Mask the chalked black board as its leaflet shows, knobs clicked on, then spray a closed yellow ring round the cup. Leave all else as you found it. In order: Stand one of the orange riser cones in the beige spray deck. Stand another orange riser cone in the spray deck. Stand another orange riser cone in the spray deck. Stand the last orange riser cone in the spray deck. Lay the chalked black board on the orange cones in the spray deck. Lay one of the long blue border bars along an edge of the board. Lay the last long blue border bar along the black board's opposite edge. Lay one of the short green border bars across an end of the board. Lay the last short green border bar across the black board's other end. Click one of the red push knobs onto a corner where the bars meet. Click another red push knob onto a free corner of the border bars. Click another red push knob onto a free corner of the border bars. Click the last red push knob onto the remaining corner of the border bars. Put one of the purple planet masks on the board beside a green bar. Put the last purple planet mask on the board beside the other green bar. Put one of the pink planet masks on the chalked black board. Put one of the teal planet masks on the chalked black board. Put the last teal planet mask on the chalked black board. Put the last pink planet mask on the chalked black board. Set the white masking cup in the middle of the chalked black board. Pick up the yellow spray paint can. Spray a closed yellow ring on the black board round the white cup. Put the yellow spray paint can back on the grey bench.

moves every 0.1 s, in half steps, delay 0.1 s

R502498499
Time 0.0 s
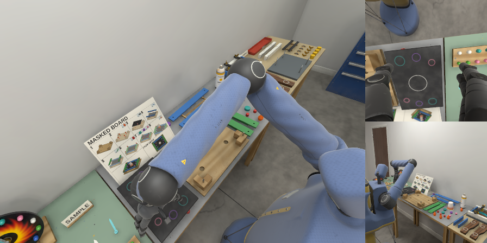C549 R466684294500600499421500439152t500408677i515590678m485590678e546587369

R502496499
R502492499e499496503
R502484499e499488503
R503478498e499480503
R503472498e499476503
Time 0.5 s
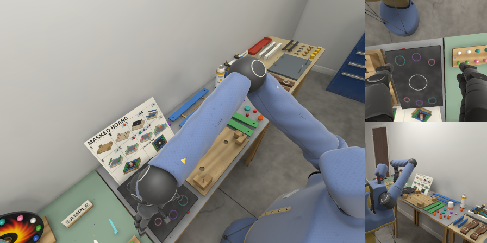C549 R466683294500600499421500439152t500408677i515590678m485590678e546586369

R502466499e499470503
R502460499e499464503
R502454499e501460502
R502450499e502458499
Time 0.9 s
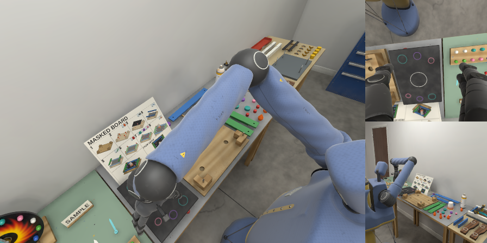C549 R466677294500600499421500439152t500408677i515590678m485590678e546578369

R502450499e502458499
R502454499e501460502
R502456499e499462503
R502460499e499462503
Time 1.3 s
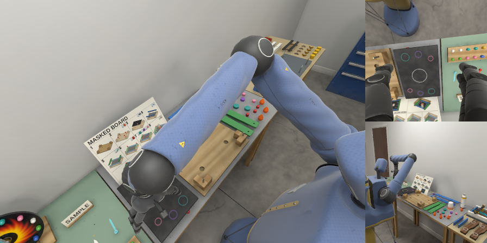C549 R466666294500600499421500439152t500408677i515590678m485590678e546569368

R503458498e499462503
R503456498e499462503
R502460499e498464501
R502462499e498464501
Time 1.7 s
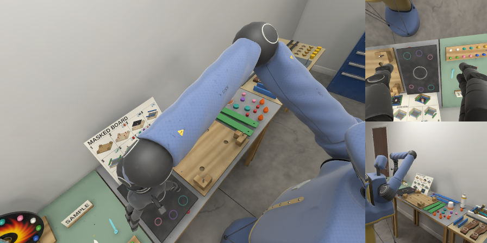C549 R466656294500600499421500439152t500408677i515590678m485590678e546560368

R502462499e499464503
R502458499e499462503
R502456499e499462503
R503458498e499462503
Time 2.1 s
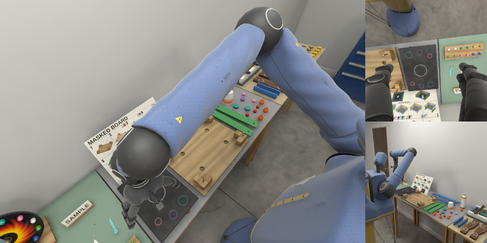C549 R466648294500600499421500439152t500408677i515590678m485590678e546552368

R503460498e498462501
R502456499e498460501
R502456499e498460501
R503458498e499462503
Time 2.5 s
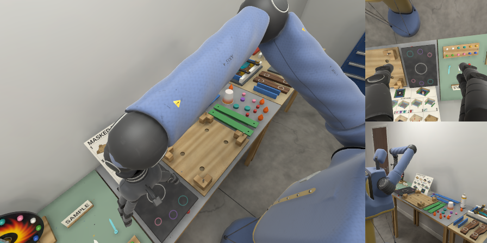C549 R466639294500600499421500439152t500408677i515590678m485590678e546543368

R503460498e499464503
R502458499e498464501
R502458499e498462501
R502460499e499462503
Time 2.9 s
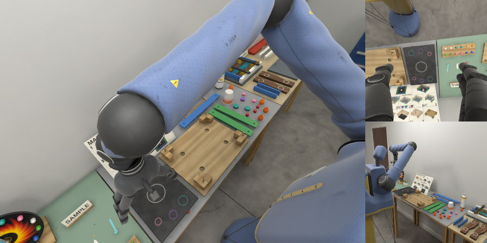C549 R466630294500600499421500439152t500408677i515590678m485590678e546534368

R503460498e499462503
R503456498e499460503
R502456499e498460501
R502454499e498460501
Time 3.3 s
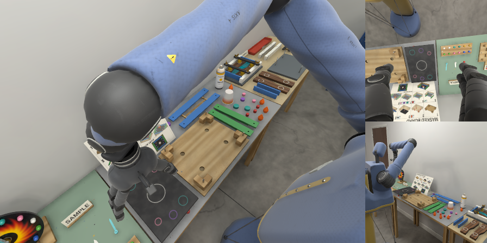C549 R466623294500600499421500439152t500408677i515590678m485590678e546525368

R503456498e498460501
R503454498e499460503
R502456499e499460503
R502458499e498460501
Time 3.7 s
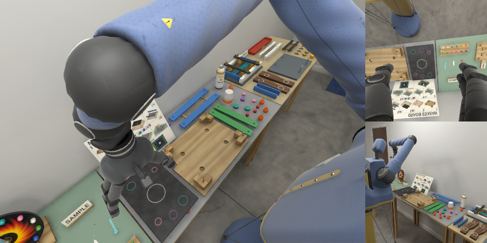C549 R466612294500600499421500439152t500408677i515590678m485590678e546516368

R503456498e498460501
R503456498e499460503
R502456499e499460503
R502456499e498460501
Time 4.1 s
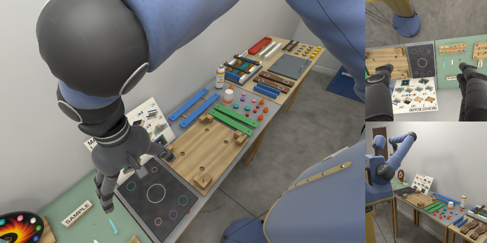C549 R466603294500600499421500439152t500408677i515590678m485590678e546507368

R503456498e498460501
R503456498e499460503
R502456499e499460503
R502458499e499462503
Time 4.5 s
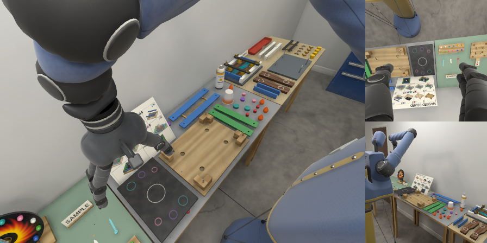C549 R466594294500600499421500439152t500408677i515590678m485590678e546497368

R503464498e498466504
R503470498e496468505
R502476499e496476505
R502484499e498486504
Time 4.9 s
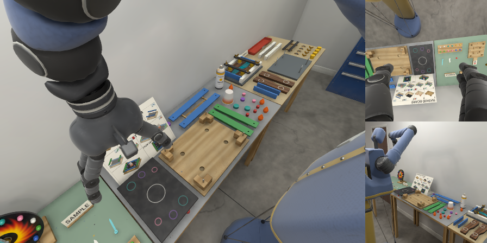C549 R466586294500600499421500439152t500408677i515590678m485590678e546489369

R503490498
hold
hold
hold
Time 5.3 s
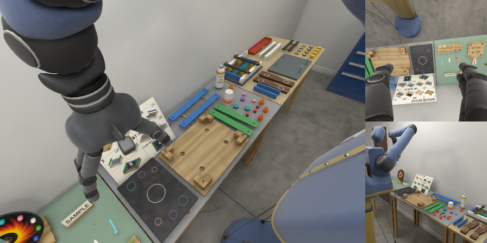C549 R466584294500600499421500439152t500408677i515590678m485590678e546487369

hold
R517498513500504500500t500504500i500496500m500496500e519486512
R533498531500508500500t500512500i500488500m500488500e542466524
R552494551500510500500e564452536
R568494562500512500500t500510499i500490499m500490499e567464557
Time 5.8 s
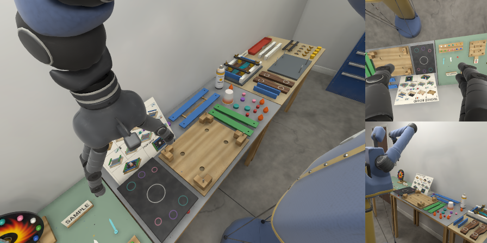C549 R468585296500600500419500441152t500411677i515587679m485587679e550483371

R578494572500516500500t500507499i500490499m500490499e566488582
R580496578500518500500t500507500i500489500m500489500e569496587
R579498581499518498500t500506500i500488500m500488500e585476570
R578498579499518498500t500507500i500487500m500487500e589474563
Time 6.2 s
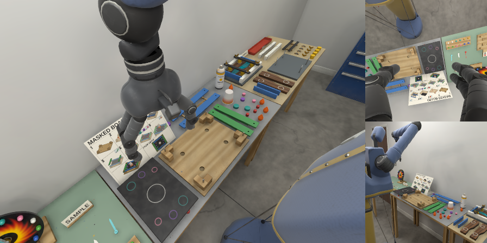C549 R482584311500600500414499450125t500424676i515572678m485572678e565478386

R579496574502518499500t500507500i500488500m500488500e584490569
R579496574502516499500t500508500i500488500m500488500e578502572
R579496576501516497500t500508500i500488500m500488500e580506571
R577498577501518497500t500509500i500488500m500488500e583508567
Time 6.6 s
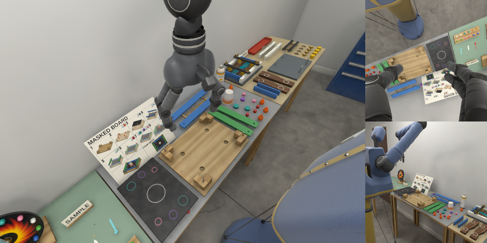C549 R502584330499600500407499463100t500434677i515556678m485556678e584475401

R576498576501518497500t500509500i500488500m500488500e587510562
R576496576501518497500t500510500i500488500m500488500e591510557
R576496576501518497500t500510500i500488500m500488500e593512554
R578496575502518499500t500511500i500495500m500495500e595514550
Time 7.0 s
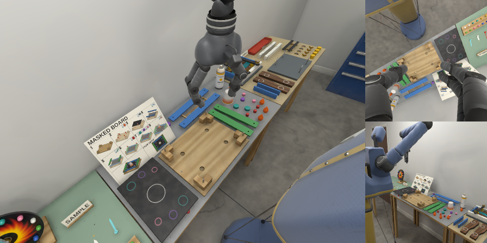C549 R519584348499600499403499476075t500445677i515542678m485542678e604477415

R578498575502516499500t500512500i500495500m500495500e607498531
R576498576501516497500t500512500i500496500m500496500e617484511
R577496573501518497500t500512500e613496516
R577496573502518499500t500508499i500493499m500493499e607516526
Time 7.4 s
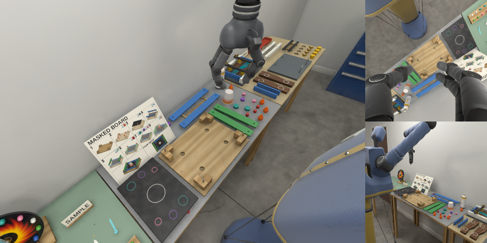C549 R534584364499600499401499487056t500457677i515535678m485535678e628477423

R577496577502518499500t500503500i500499500m500499500e607520522
R575496578502518499500t500501500e613502497
R576498576503518498500t500501500e610500492
R577496573503518498500t500501500
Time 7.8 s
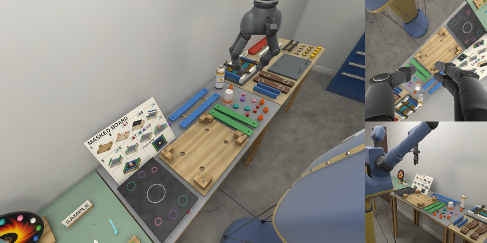C549 R553584383499600499400499502043t500465677i515531678m485531678e653479426

R577500573501516497500i500501500m500501500e594548525
R576508576501516497500e592554524
R572526573503514498500e582554520
R565546566503512498500e571556520
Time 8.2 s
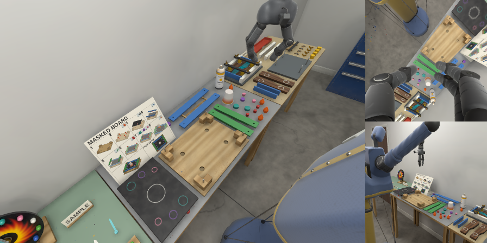C549 R569585398500600498401500514043t500466676i515532678m485532678e675487429

R555568553e556562527
R544584541503504498500e542566531
R535594535e530566531
R533600531e528568530
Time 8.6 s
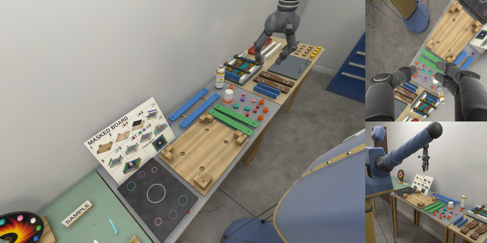C549 R582597412500600499402500521043t500466676i515532678m485532678e688500435

R532600530e529570529
R533600527e530572526
R533600527e529572525
R533598527e531570521
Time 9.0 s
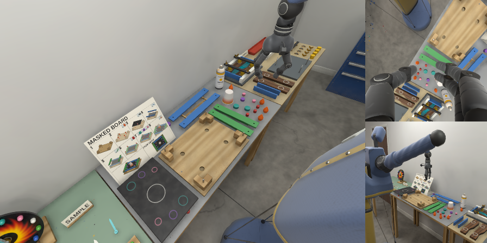C549 R590622420501600499402501522043t500466676i515532678m485532678e692514441

R532598530e529570517
R531598528e530570515
R531598528e531570512
R532600530e530568510
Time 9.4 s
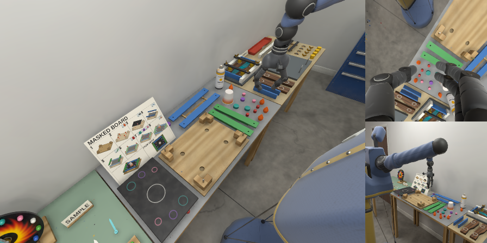C549 R597645427501600499402501522043t500466676i515532678m485532678e697528445

R532598530e527564507
R531598528e526564505
R531600528e528566504
R532600530e523560503
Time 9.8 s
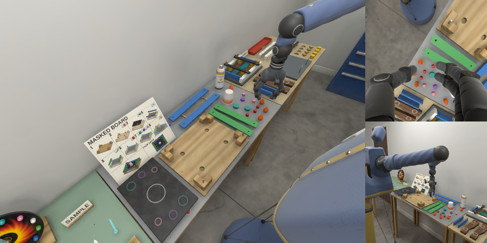C549 R604667434501600499402501522043t500466676i515532678m485532678e701541447

R532598530e522556501
R531596528e519554500
R527586526e514548501
R523574523e512540500
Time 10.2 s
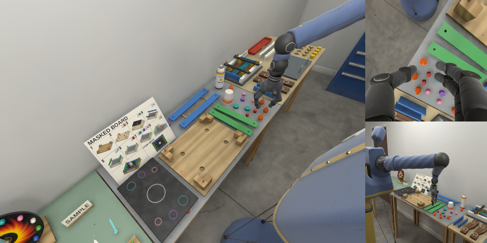C549 R610687440501600499402501522043t500466676i515532678m485532678e704552448

R514542512
hold
R498494497500498500500
hold
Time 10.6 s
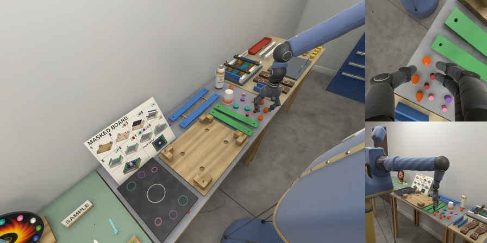C549 R615700445500600500402500522043t500466676i515532678m485532678e705557449

hold
hold
R501498497
R500496496
R499496494
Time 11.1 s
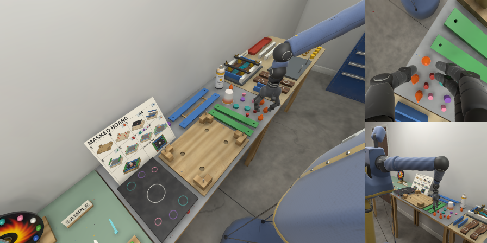C549 R615700445501600499402501521043t500466676i515532678m485532678e705557449

hold
R500496496
hold
hold
R504514502e511524498
